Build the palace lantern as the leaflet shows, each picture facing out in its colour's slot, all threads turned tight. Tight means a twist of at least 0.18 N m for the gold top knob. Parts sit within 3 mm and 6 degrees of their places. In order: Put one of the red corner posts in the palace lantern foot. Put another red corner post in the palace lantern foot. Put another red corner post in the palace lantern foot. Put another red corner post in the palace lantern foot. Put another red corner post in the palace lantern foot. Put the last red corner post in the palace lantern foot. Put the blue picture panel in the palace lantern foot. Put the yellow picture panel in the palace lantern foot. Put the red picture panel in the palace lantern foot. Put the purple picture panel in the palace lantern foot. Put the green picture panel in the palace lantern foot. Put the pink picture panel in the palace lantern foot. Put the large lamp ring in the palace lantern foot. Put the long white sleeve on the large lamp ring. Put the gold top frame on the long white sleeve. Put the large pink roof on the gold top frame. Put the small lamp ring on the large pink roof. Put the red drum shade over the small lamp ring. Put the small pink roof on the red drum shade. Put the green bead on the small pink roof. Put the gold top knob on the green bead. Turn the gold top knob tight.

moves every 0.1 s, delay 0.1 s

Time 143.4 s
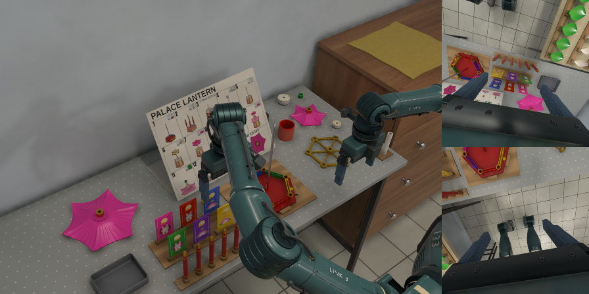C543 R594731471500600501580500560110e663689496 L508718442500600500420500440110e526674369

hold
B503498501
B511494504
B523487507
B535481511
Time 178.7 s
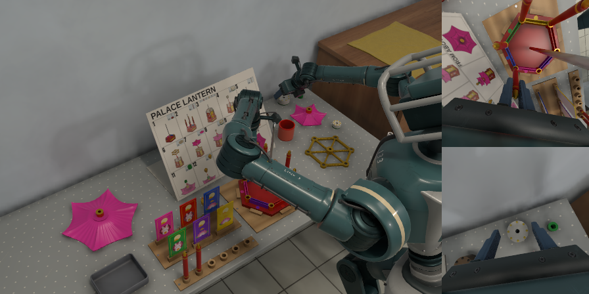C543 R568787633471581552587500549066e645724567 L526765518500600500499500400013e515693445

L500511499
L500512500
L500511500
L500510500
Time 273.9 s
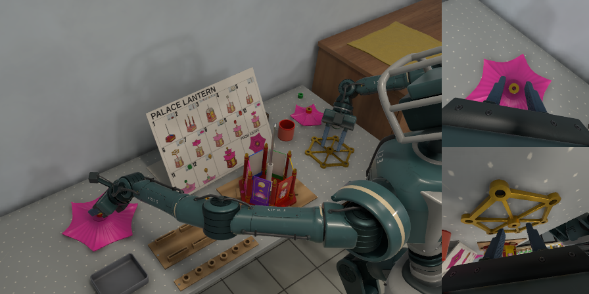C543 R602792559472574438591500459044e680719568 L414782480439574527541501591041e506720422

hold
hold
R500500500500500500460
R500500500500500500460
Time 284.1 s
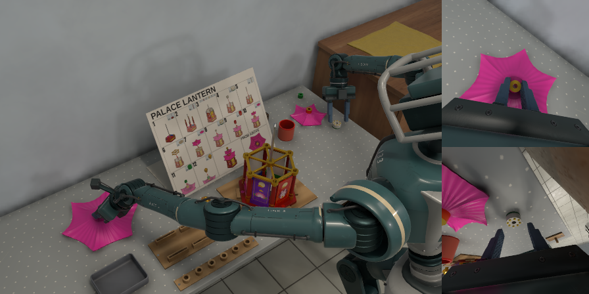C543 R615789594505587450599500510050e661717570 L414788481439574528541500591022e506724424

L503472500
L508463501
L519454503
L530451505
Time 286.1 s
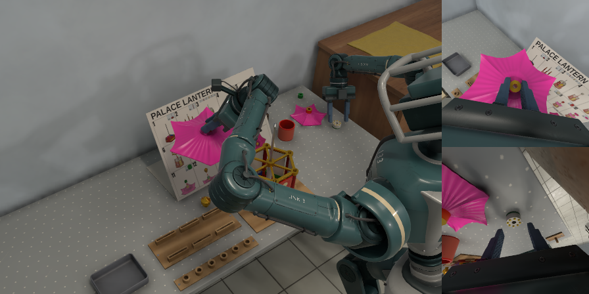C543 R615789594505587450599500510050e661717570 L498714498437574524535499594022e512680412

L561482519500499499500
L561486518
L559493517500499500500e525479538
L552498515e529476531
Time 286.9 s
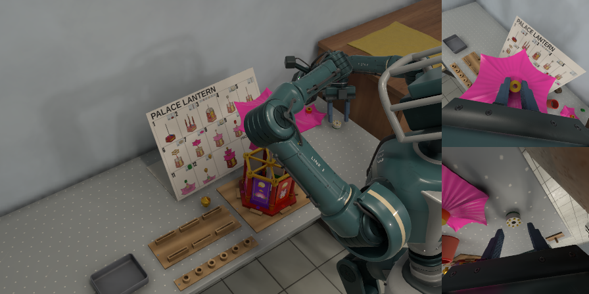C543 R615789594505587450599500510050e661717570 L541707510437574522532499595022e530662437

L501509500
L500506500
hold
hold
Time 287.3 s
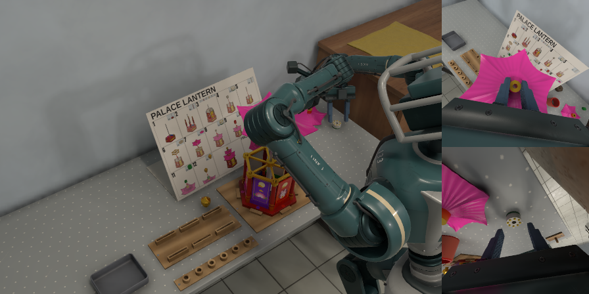C543 R615789594505587450599500510050e661717570 L542711510437575522532499595022e529663439

hold
L499502501
L498503502
L498505502
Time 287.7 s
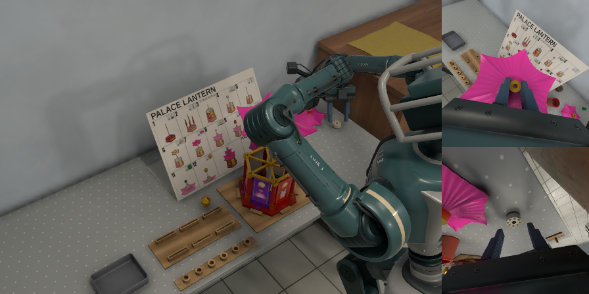C543 R615789594505587450599500510050e661717570 L542712510437575522532499595022e529663439

L499505501
L500506500
L500505500
L500504500
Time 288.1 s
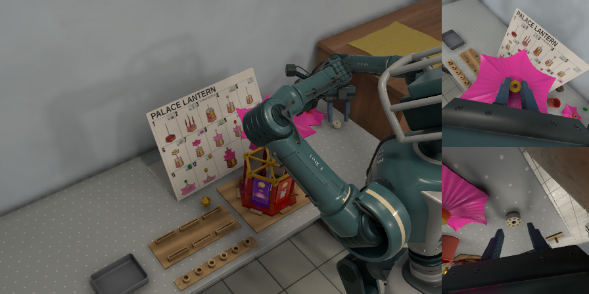C543 R615789594505587450599500510050e661717570 L542714511437575522532499595022e529664440

hold
hold
hold
L500507500
L499516500
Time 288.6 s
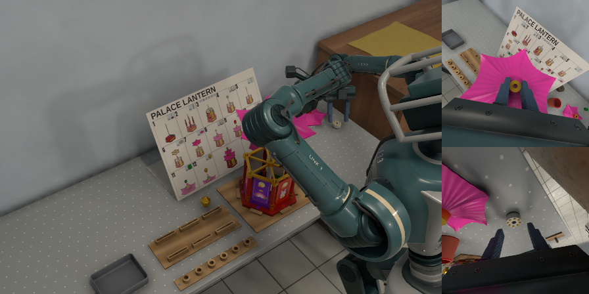C543 R615789594505587450599500510050e661717570 L542715511437575522532499595022e529664440

L499529500
L499539500e496512511
L499547500e497514515
L499550500
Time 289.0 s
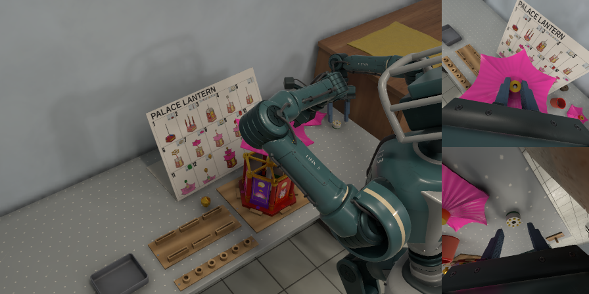C543 R615789594505587450599500510050e661717570 L542726511437575523532499595022e527668443

L499547500
L500541499
L500531500
L500520500
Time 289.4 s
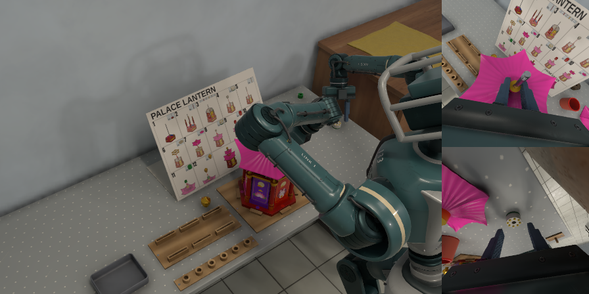C543 R615789594505587450599500510050e661717570 L542745510437575522532499595022e525676450

L500509500
hold
hold
hold
L500501499500499499512
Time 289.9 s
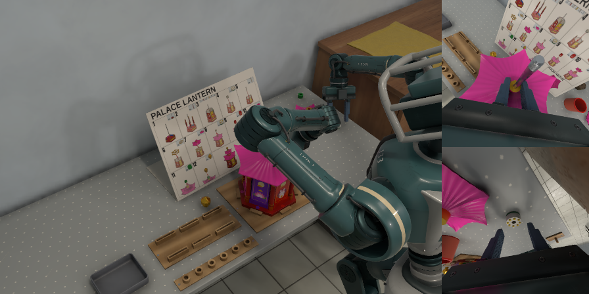C543 R615789594505587450599500510050e661717570 L542750510437574522532499595022e525678452

hold
hold
hold
L499501499
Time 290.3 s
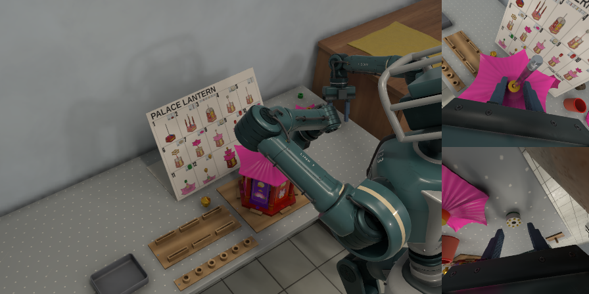C543 R615789594505587450599500510050e661717570 L542750510437574522532499595034e525678452

hold
hold
R500505500501500499500 L503496498499500500500
R500511500 L509490496
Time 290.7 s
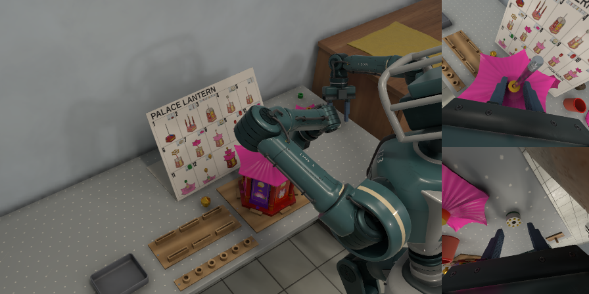C543 R615789594505587450599500510050e661717570 L542750510437574522532499595034e525678452

R500515499 L515481495
R501514500500500500460 L519477492500500500513
R501508500500500500460 L514479485499500498500
R500503500500500500460 L505485477498500496500e495489479
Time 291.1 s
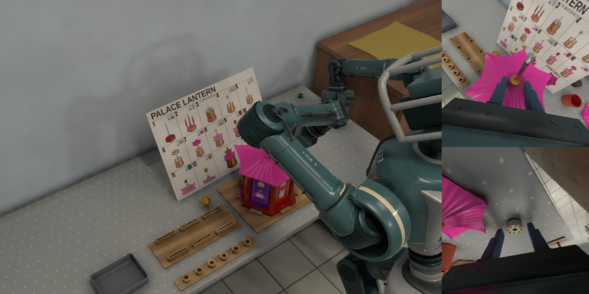C543 R615794594506587451599499510046e659720569 L547743508437574522532499595034e527675452

R500500500500500500463 L488495467497500492500e480497461
R500500500 L473505460496500489500e468509444
L460513457495500485500e462522429
L454518459494500483500e466531422
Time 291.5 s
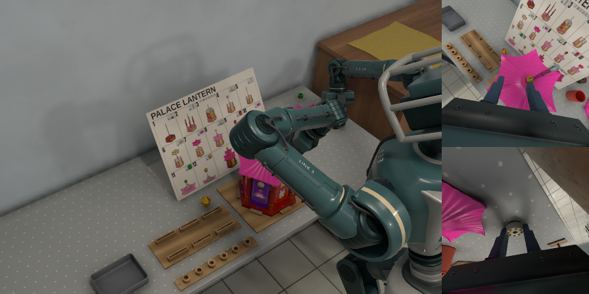C543 R615795594506587451599499510031e659720569 L543740496445581519532500595047e520674437

L451520463494500481500e477535424
L449520465493499480500
L448518466493499481500
L447516467494500482500
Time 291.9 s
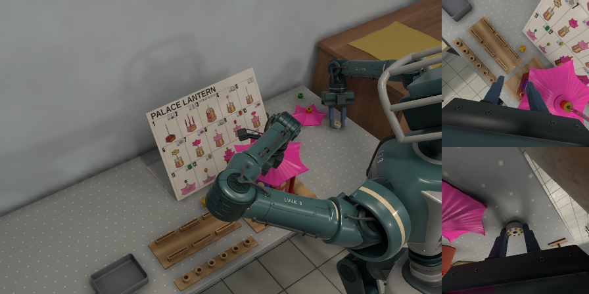C543 R615795594506587451599499510031e659720569 L523748480468594511532500595047e509687405

L449514469494500484500
L452512470495500486500e503515478
L461508476496500490500e503507485
L470504482498500493500
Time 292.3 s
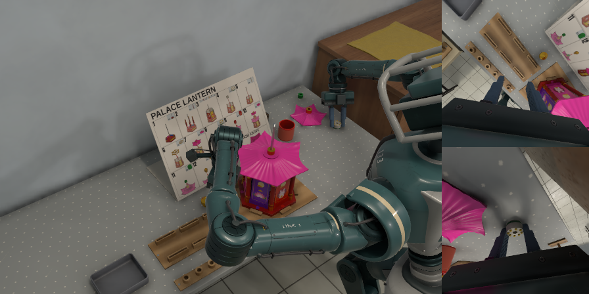C543 R615795594506587451599499510031e659720569 L501754466492600503531500595047e510698390

L480502488498501496500
L487502492
L492501495500500500500
L495501497
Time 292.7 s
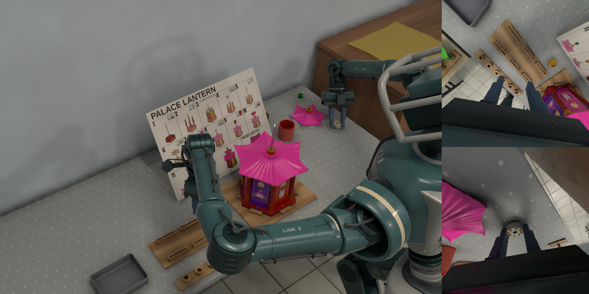C543 R615795594506587451599499510031e659720569 L492756460500600500532500595047e510699387

hold
L499500500499500500500
L500500500
hold
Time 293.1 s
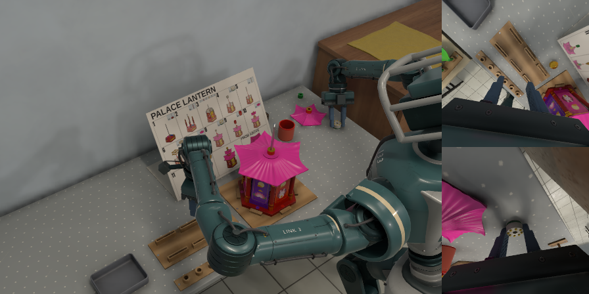C543 R615795594506587451599499510031e659720569 L490756460500600500532500595047e510700387

R500499500
R500493500
R499485499
R496473495
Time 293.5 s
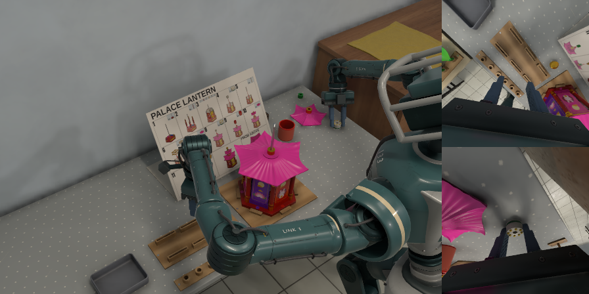C543 R615794594506587451599499510031e660720569 L490756460500600499532501595047e510700387

R491464488
R481460475
R473461463e505477500
R466463457500500500500e498477499
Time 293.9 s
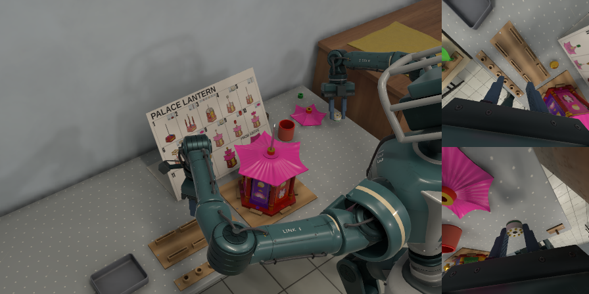C543 R611781588505587451599499510031e664713570 L490756460500600499532501595047e510700387

R464465456
R461465456
R461465456
R461465458
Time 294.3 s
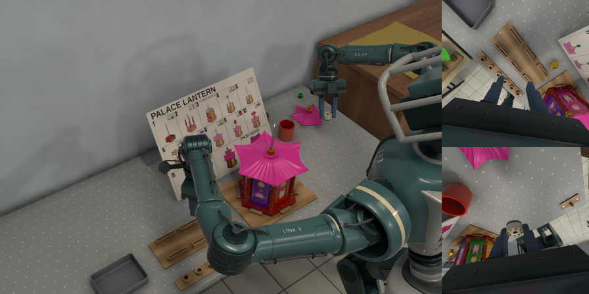C543 R596766570506587452599499510031e661704569 L490756460500600499532501595047e510700387

R461463459e472482494
R462462460e471478491
R463462460
R463462460
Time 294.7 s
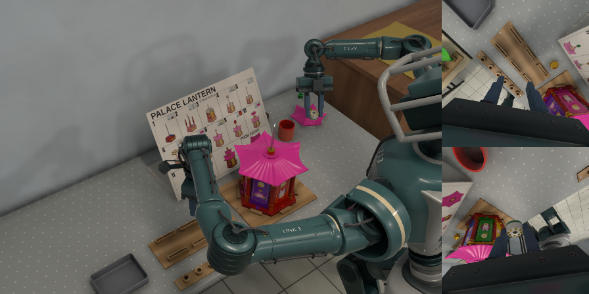C543 R580750553506587452599499510031e650697567 L490756460500600499532501595047e510700387

R462461460
R463461458
R464462457e465479477
R465463456
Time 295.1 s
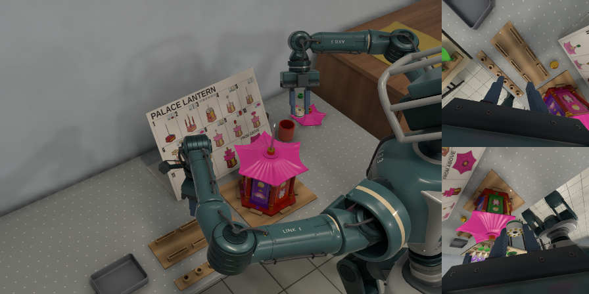C543 R564734536506587451599499510031e636689560 L490756460500600499532501595047e510700387

R466465456
R468470457
R473477461
R480486469
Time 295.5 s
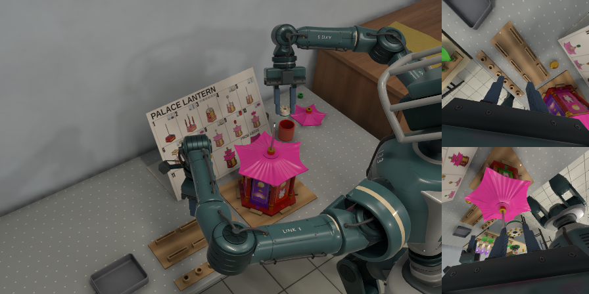C543 R550719518506587451599499510031e621682549 L490756460500600499532501595047e510700387

R486493478
R492502488
R497508496e500500499
R500509500
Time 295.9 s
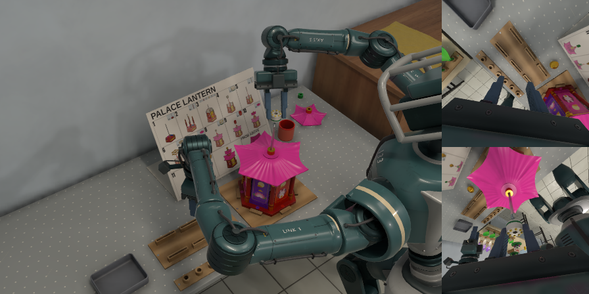C543 R543716508505587451600500510031e614681542 L490756460500600499532501595047e510700387

R501506501
hold
hold
hold
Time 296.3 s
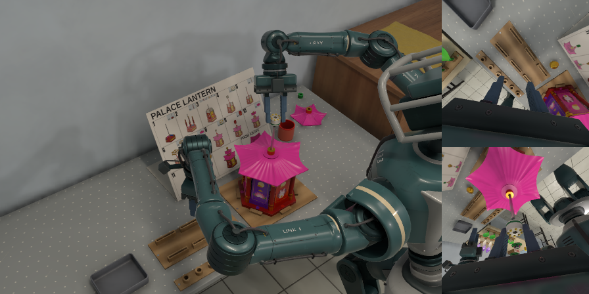C543 R543719508505587451600500510031e614681542 L490756460500600499532501595047e510700387

R500503500
R500505501
R500506501
R500506500
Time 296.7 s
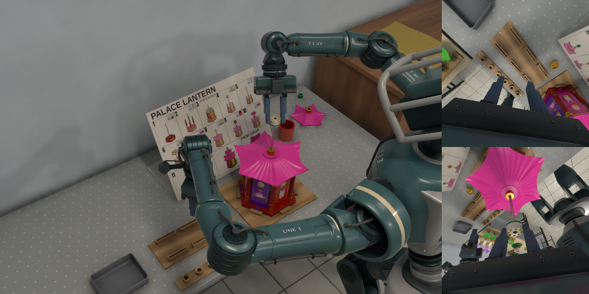C543 R543720508505587451600500510031e614682543 L490756460500600499532501595047e510700387

hold
hold
hold
R500507500
R500517500
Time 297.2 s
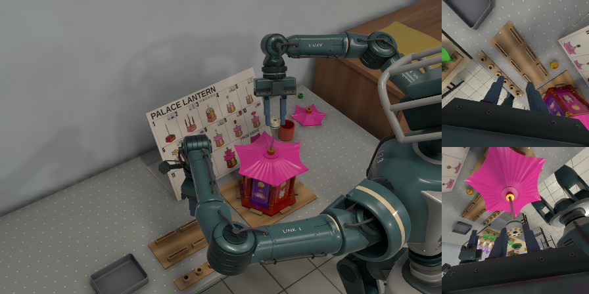C543 R543721508505587451600500510031e614683543 L490756460500600499532501595047e510700387

R500530500
R500538500
R500541500
R500538501e500514506
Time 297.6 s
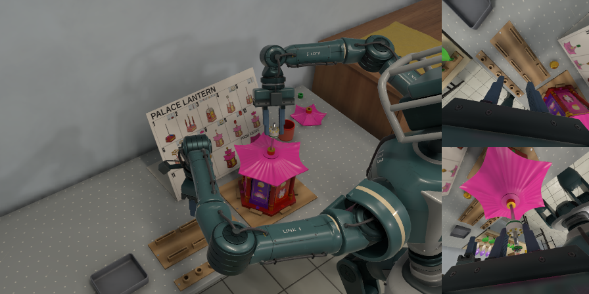C543 R543732508505587451599500510031e614688546 L490756460500600499532501595047e510700387

R500528501
R500517500
R500508500
R500503500
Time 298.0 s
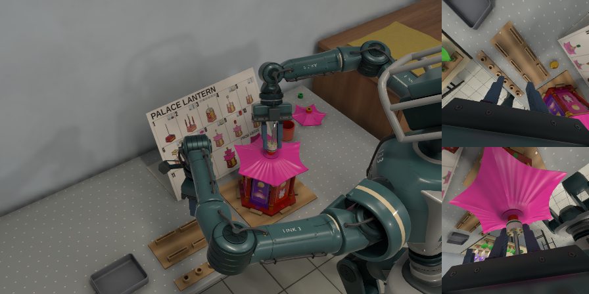C543 R543745508505587451599500510031e614692548 L490756460500600499532501595047e510699387

hold
hold
R500501500500501500513
hold
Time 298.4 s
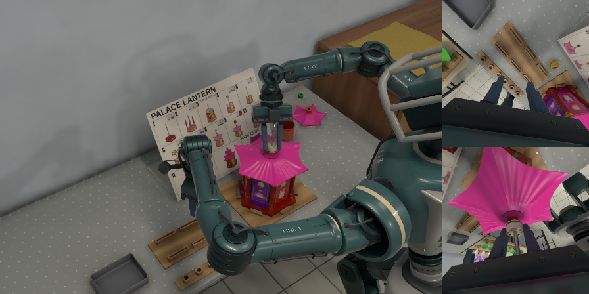C543 R543745508505587451600500510031e614693548 L490756460500600499532501595047e510699387

hold
hold
hold
hold
R499494504
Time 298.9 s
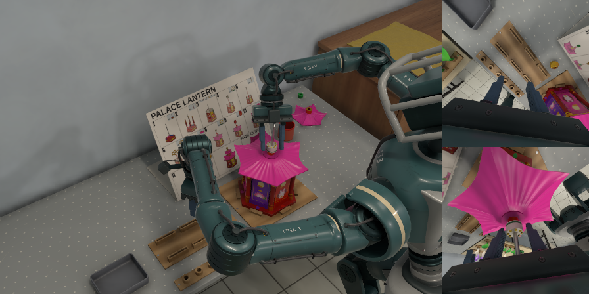C543 R543745508505587451600500509044e614693548 L490756460500600499532501595047e510699387

R499487508
R498478512
R499474516500500501532
R502477525500501501500
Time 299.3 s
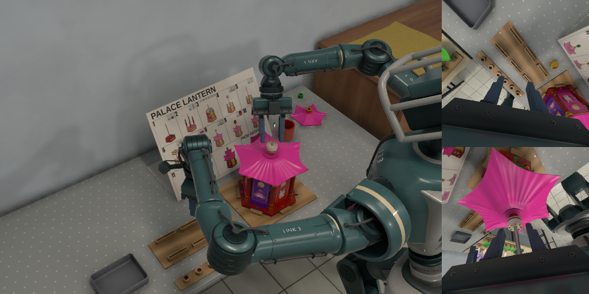C543 R543739512504587451600500509044e614691548 L490756460500600499532501595047e510699387

R507486534500504500500
R512503544500507499500
R516518552500510500500e523507521
R518530555500512500500
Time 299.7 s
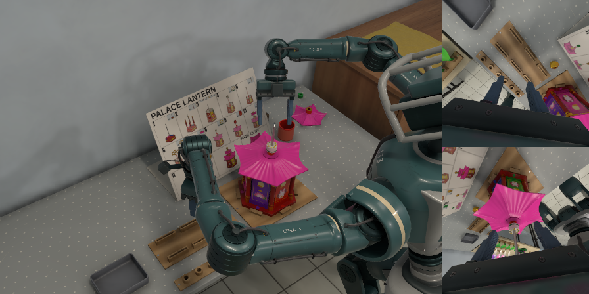C543 R546736527501587451600500502076e619690551 L490756460500600500532501595047e510699387

R518535554500513500500
R517540552500514500500
R517542551501515500500
R517542550501515500500
